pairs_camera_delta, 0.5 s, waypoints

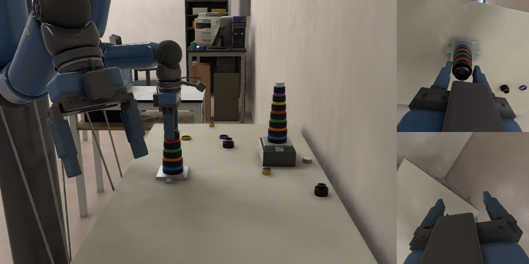R -127 37 570, 29 96 -3, -75 21 -63, 94. L -78 1 1171, 2 96 30, 9 -30 95, 52. Base. Camera 480, -1 -95 -30

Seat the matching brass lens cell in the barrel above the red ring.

R: position x=+0 y=+0 z=+0 | L: position x=+14 y=-20 z=-6 rotation rx=-0.1 ry=-2.2 rz=-0.7 | base forward=+0 left=+0 turn_left=+0.0
